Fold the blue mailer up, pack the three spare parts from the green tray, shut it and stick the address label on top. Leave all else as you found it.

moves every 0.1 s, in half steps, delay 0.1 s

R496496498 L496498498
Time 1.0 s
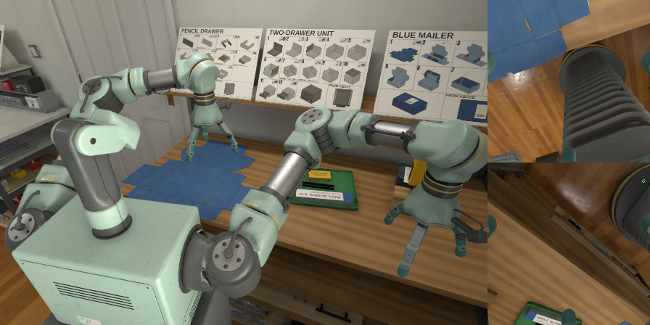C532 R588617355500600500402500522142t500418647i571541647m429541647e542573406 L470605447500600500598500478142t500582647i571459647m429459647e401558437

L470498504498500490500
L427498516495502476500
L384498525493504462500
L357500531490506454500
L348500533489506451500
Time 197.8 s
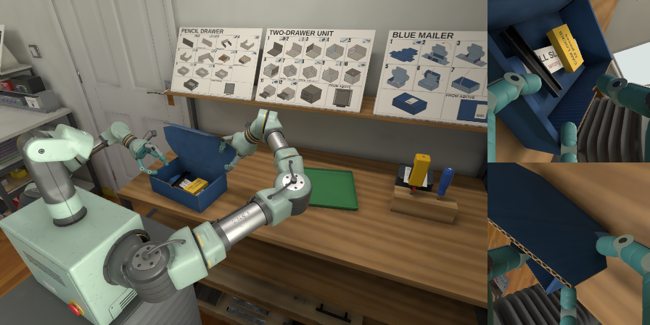C532 R481636481443574535563567461062t500461647i534519647m466519646e527610393 L408652500579545459540411479062t500539646i533481647m467481646e312644478

R500498500 Li503488500
R498500499500502500500
R493504501502508501500
R488510501503516499500
R484514502503522497500 Lm497489501
R482514501502526496500
R482512501501528498500
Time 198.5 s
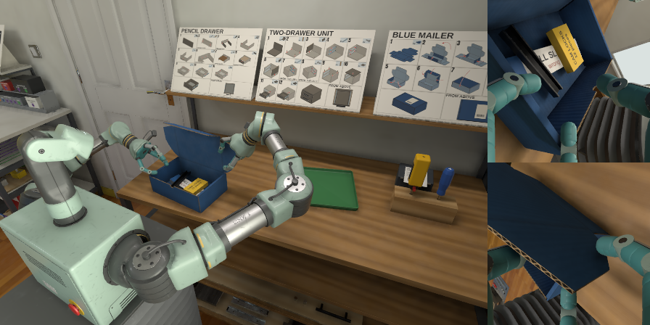C532 R480637481445574539561567458062t500461647i534519647m466519646e527611392 L408652500579545459540411479062t500539646i534481646m467481646e312644478

R483508499499530497500
R484506497498532499500
R484502497498532499500e502482490
R486500496498534499500e501480494
R486498496496534498500e501480494
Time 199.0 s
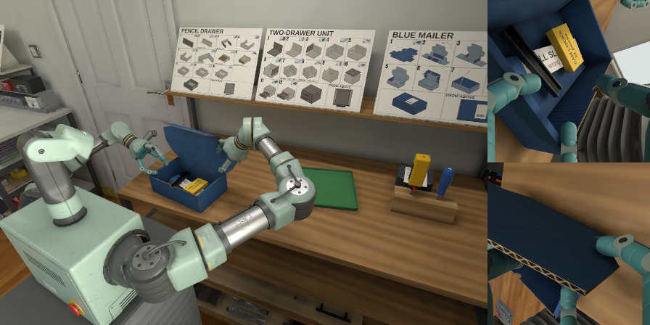C532 R477639482455575548553566446062t500461647i534519647m466519646e529611390 L408652500579545459540411479062t500539646i534481646m466480647e312644478

R487496494496536498500 Lm497489500
R486498496495536498500 Li503488501
R486498496496538498500
R486498498496540498500i498501500
R486498498496544498500
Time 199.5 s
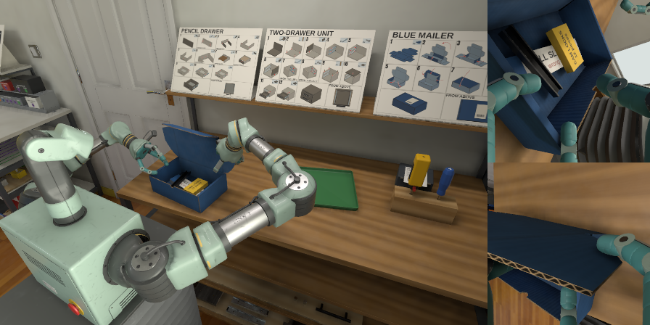C532 R475639481468577555540564434063t500461647i535519647m466519646e528606389 L408652500579545459540411479062t500539646i534481647m466481647e312644478

R486498498496546500500
R486498498496546500500i496501499
R487498499497544501500i495501499
R486498498498536499500
R482498496500528500500i494502499 Li503487501
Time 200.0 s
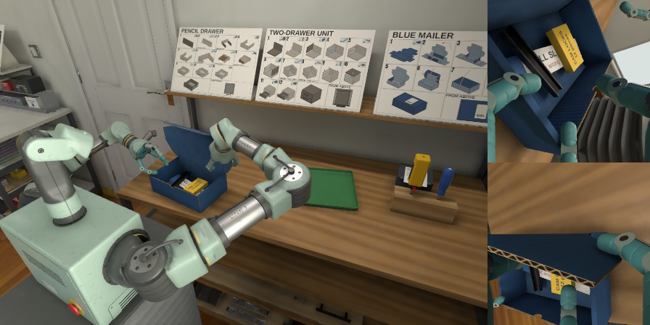C532 R473639482485578560519562424063t500461647i536519647m466519646e526602392 L408652500579545459540411479062t500539646i534481647m467481647e312644478

R470498489502514501500
R455498482504500502500i494502499
R441498480512484503500i494502499
R431496483519474506500i494500499
R428496495523466508500
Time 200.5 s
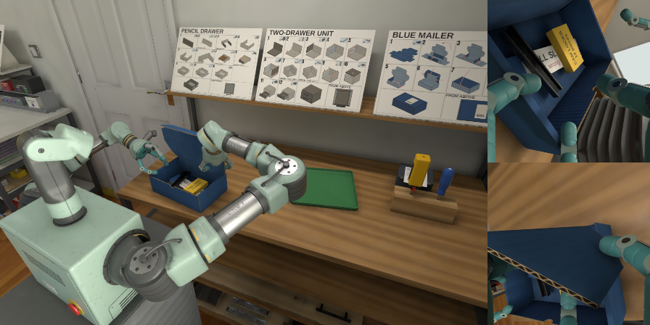C532 R467639480491577563512564424063t500461647i535522647m466519646e524600395 L408652500579545459540411479062t500539646i534481647m466480647e312644478

R432494510524466510500i494497499
R442494531519470513500i494496499
R451492546513476515500
R466492542509484510500i494494499
R484496521
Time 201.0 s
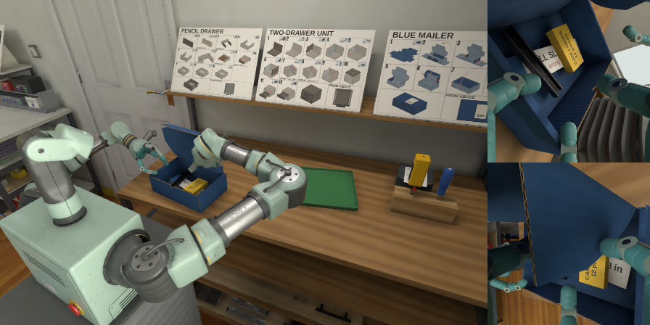C532 R455638482473567569522574436063t500461647i533523646m466519646e524607397 L408652500579545459540411479062t500539646i534480647m467480647e312644478

R508502477505494498500i497495500e517506477 Lm496489500
R530504437507494494500i499496500e539504441 L501512498
R552506412509492495500e558512408 L496494498
R566506409510488498500i502498500e564522390 L490472502
R567506418510486502500i502499500 L467456516i504488500
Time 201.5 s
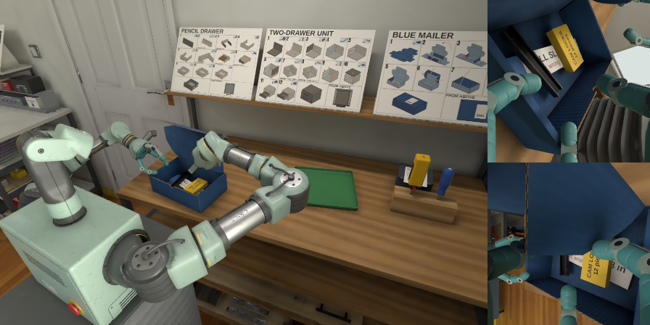C532 R456638479469564570525577441058t500461647i529518646m466519646e527609392 L408652500579545459540411479062t500539646i534480647m466480647e312644478

R557506429509482504500i503501501 L442444533500498500500
R542508444508476506500i503502501 L420442548i502497499m501504500
R528512457509470509500i503503501 L414444556i498508500m503509500
R518516469511462509500i502502500 L436450566502502505500i497511500m503509500
R515522476512458512500 L466450577506504511500m502506500
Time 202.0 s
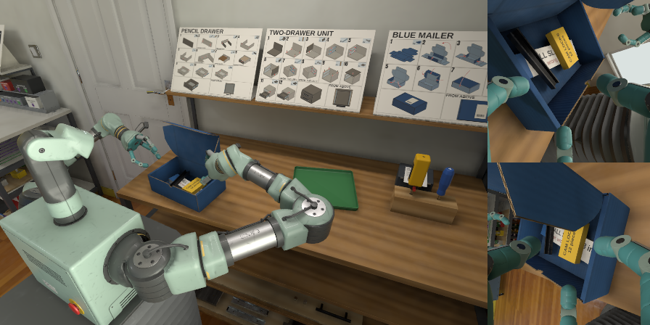C532 R466640466459559569531581449061t500461647i533518647m466519646e536616373 L398644507579545460540411479071t500539646i537470647m464474647e309638478

R513524481514458513500 L503454591511506520500i498506499
R511524485514460513500 L527456602513506525500
R507522488514466513500 L539462600516508529500
R504520491513472510500 L539466589518508530500
R493518497509482509500 L537472564518510530500
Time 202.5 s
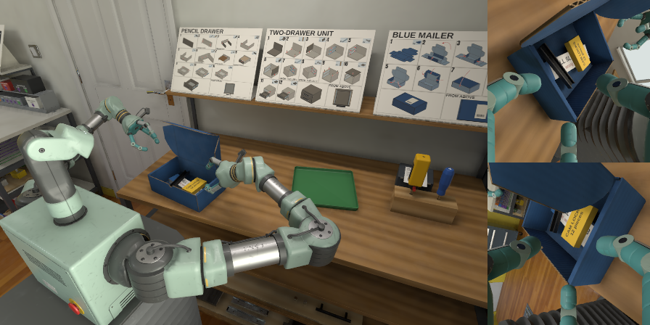C532 R467645462437550560535587465062t500461647i534519647m466519646e538626366 L396636524572556460549417473062t500539646i534481646m466480647e325624487

R471516511 L536482531517510527500
R450514524 L542494499515512524500
R436514537 L555508474513512519500
R436516537500498500500 L557514466511512516500
R453520527 L543512471
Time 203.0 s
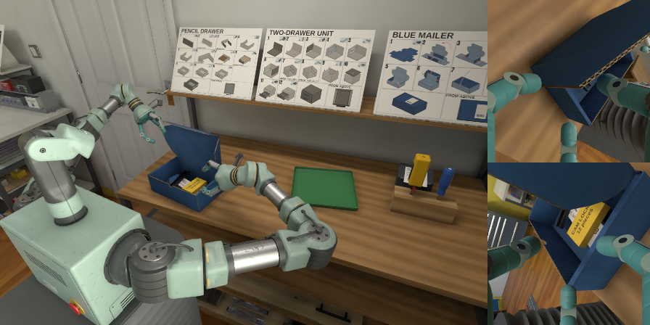C532 R462648465431545557535589471062t500461647i534519647m466519646e537631371 L404634531559571461559430461062t500539646i534481646m466480647e344611490

R471524516
R487530505
R493528501
R496520498e498506504
Re498502504
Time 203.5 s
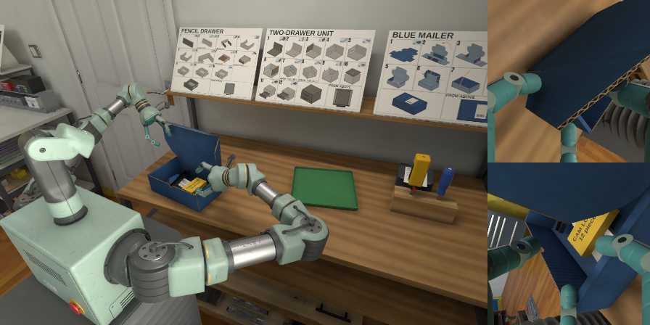C532 R456653469431545556535589472061t500461647i534517646m466518646e535633377 L409636528554574461561433457062t500539646i534481646m466480647e346612491

Ri500505501m500504501
Ri501506501
Rm499506502
Ri501508501m499507502
Rm499508501
Ri501509501m499509501
Ri501510501
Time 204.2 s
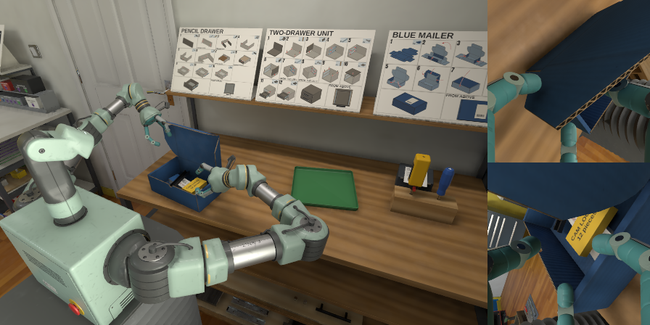C532 R456653469431545556535589472059t500461647i533515646m466515647e535632377 L409636528555574461561433457062t500539646i534481646m466480647e346612491

Ri502511501m499510501 L499500497
Ri502512501m500511501
Ri501512501m500511500
Ri501513501m500512500
Ri501513501 L499498497
Ri502513501m500512500
Ri502513501 L499498497500498500500
Ri502514501 L500504496502492501500
Rm500512500 L503510493502484501500
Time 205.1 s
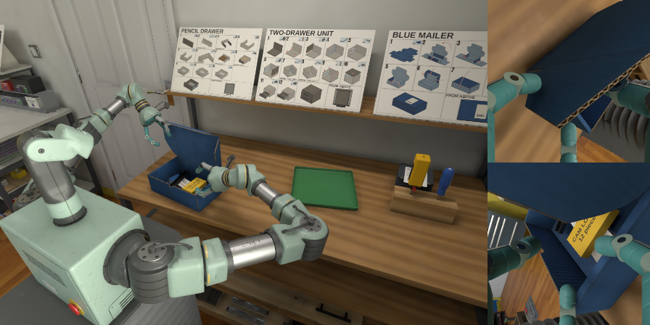C532 R456653469431545557535589472061t500461647i533518646m466518646e535632377 L409636528555574461561433457062t500539646i534481646m466480647e346612491

Ri502514501 L504514491501478503500
L504514491499472502500
Ri502514501 L504510491501470503500
Rm500512500 L502508490502468501500
Ri502514501 L503504488501468503500
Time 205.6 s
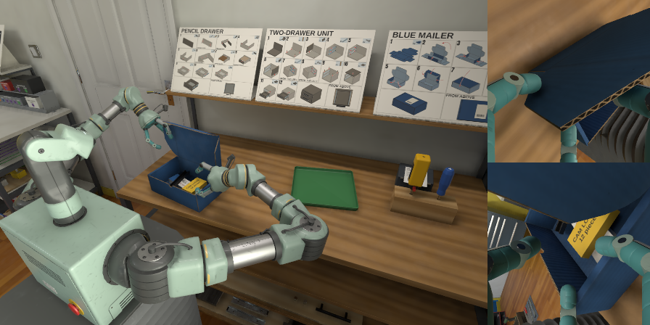C532 R456652469431545557535590472061t500461647i533518646m466519646e535632377 L410639527559575471568434467062t500539646i534481646m466480647e338618490

Ri503515501 L502502486501468503500
L502498486501466503500
L503498484501466503500
L503498484501464503500
Rm500512501 L503498484500464504500i499499500
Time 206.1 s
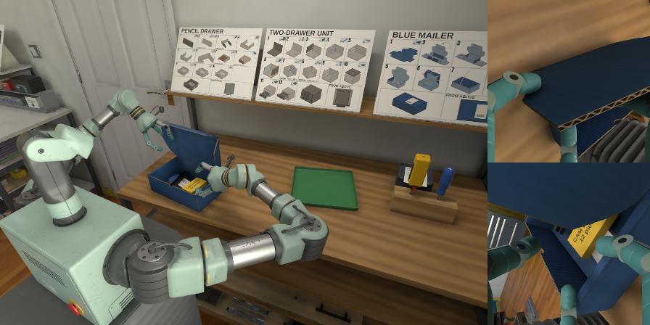C532 R456652469431545557535590472062t500461647i533519646m466519646e535632377 L410639525562577485575436482063t500539646i534481646m466480647e330623488

Ri503515501 L503498484500462504500
L505498485500460504500
L504498486500458504500i498499500
Rm500511500 L506498487499456502500
L506498487499456502500i497499500
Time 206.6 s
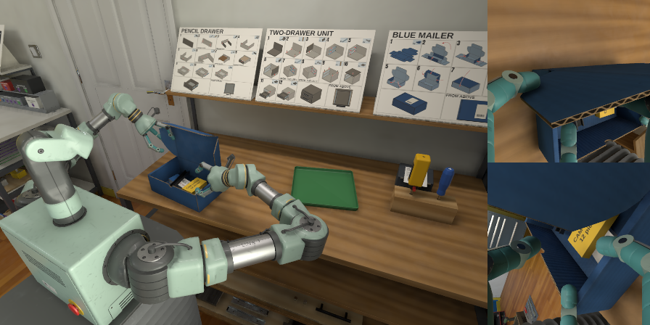C532 R456652469431545557535590473062t500461647i534519647m466520647e535632377 L411639523562579501578438502063t500539646i536481647m466480647e324626487

L506498487500458500500i496499500
L505498485500464500500i495498500
L505498483500474500500t500501501
L503498469500486500500i495498500
L503498453500500496500i494498500
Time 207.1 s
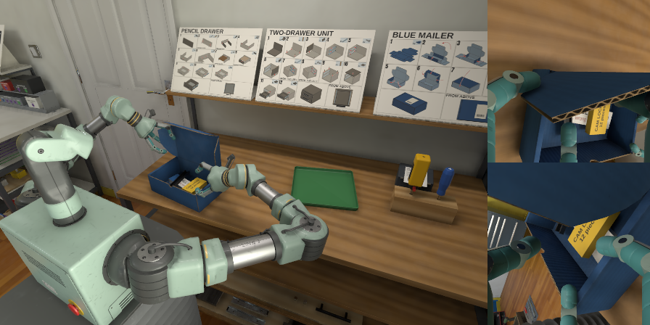C532 R456652469431545557535590473062t500461647i534519647m466520647e535632377 L412639521560578516576438520063t500538646i536481647m466480647e322628485

L508498438503514488500i494498499
L514498429503526479500t500501500e480542487
L525496433502532475500i494502499e485544489
L539496441500534476500i494503499e506546496
L553494458496530479500i494504499e525532507
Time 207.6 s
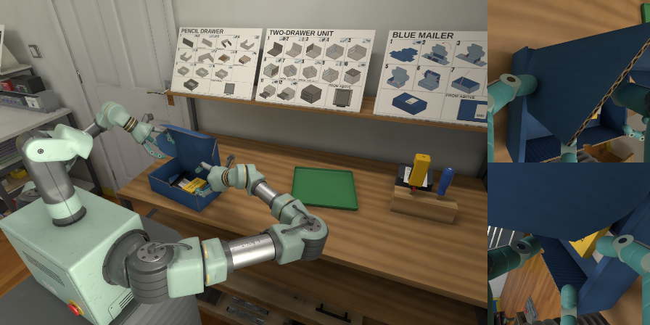C532 R456652469431545557535589472062t500461647i534519647m466520647e535632377 L414639510569572510571431511064t500539647i534477647m466480647e318632483

L564492474495526482500i495505499e544524515
Rm500510500 L554494487494518489500e546520516
Ri504515501 L532496492i495506498e526510509
L486500496503500499500i496506499e485504494
R499514497i504515500 L441502500507490503500i498505499e447498477
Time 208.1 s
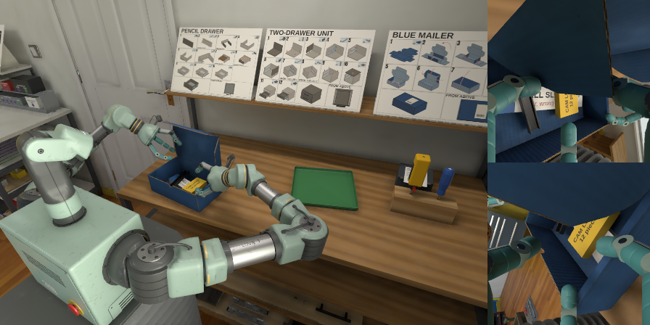C532 R456652469431545557535590472062t500461647i533519647m466520647e535632377 L423638505575566498566425504061t500540647i531479646m466480647e323637485

R496496498 L414502508509488509500i500504500e429490469
R495474498498502499500 L406496515506488511500i501503500e432478470
R513456486 L414492521502494514500i502502500
R542442468m500506499 L421484524499498513500i502499501
R572436451i502505500m499495500 L428472525499510513500i503497501
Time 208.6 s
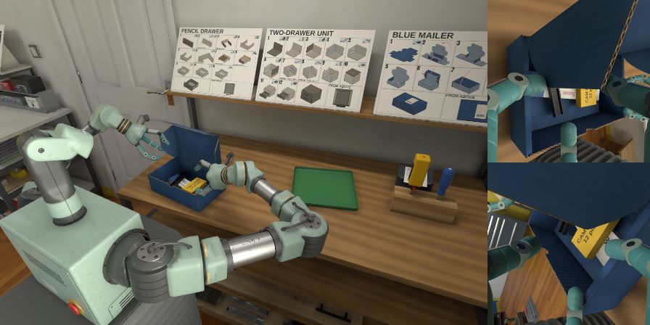C532 R456649469432545557535589471071t500461647i536531647m467529647e535630377 L408639508571570506570428505060t500540647i531484646m466480647e312635480

R585436441499500502500i498492500m499491500 L433462523500522511500
R580442452497502501500i497488500m499491500 L438454523500532509500
R569444473493506501500i497488500 L446450524499536506500
R559448500487514501500i498493500 L458454536496526500500
R558448521480522500500m501499500 L474460550492510494500
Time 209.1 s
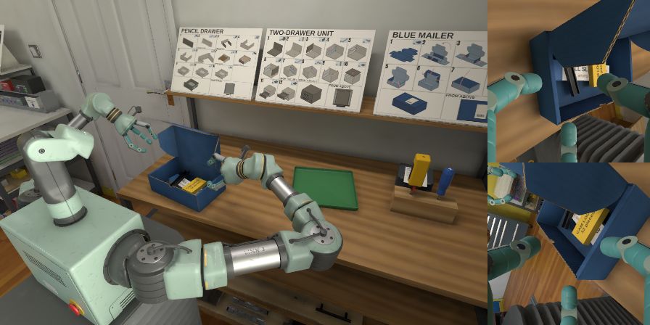C532 R471638461433546558534589469064t500461647i535522647m465520647e539626364 L395632513567574495574433494062t500540647i533481647m466480647e309627479

R562448538477532498500 L494466574485494489500
R565450551472538499500 L510470596482484486500
R566452558472544499500 L525474612478478486500
R567454562473546501500 L531478614478476486500
R560460562478544501500 L531482599481478489500i500499500
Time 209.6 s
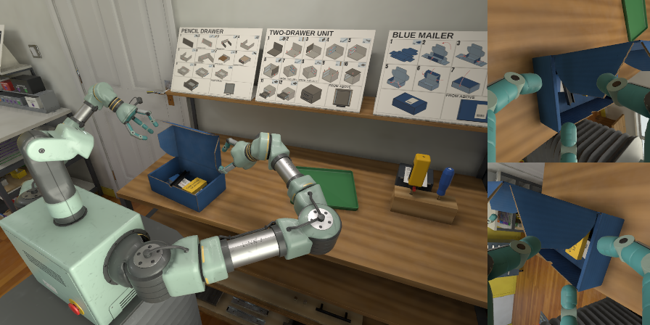C532 R483629469446556562525582448062t500461647i534520647m466520647e538616367 L395626529573568490569427505062t500540647i533481647m466480647e317622484

R554464557479542502500 L528486576484482491500
R542472545485534500500 L526494540
R529480533489526500500 L529500508
R507490525496516500500 L541510477
R486498522 L552516457500498500500
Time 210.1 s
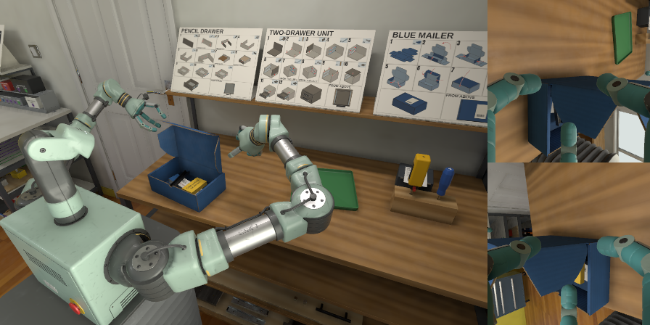C532 R493624479460563567510575435062t500461647i534520647m466520647e535607374 L401624541577564491564425517063t500540647i533480647m466480647e330618488

R459510523500504500500 L546514459
R442516527e482492540
R446516522e485494535 L513502486
Re489496526
hold
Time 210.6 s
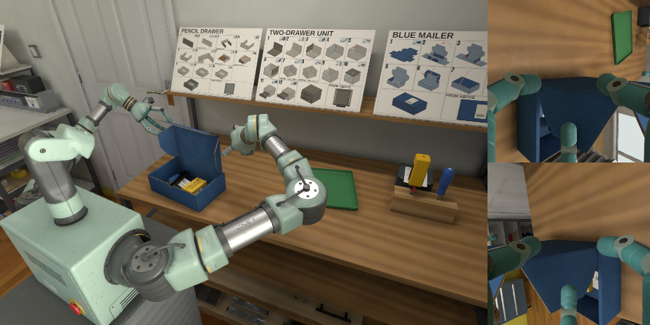C532 R485626484462564567509575434062t500461647i534520647m466520647e533605380 L408627535576564491564425518063t500540647i533480647m466480647e329623488

hold
hold
R499498497
R496498498t500499500i501500500m499500500 L501498494i501500500
R474498499499490497500 L508498477502506501500
R450498500496480494500 L518498455505514504500
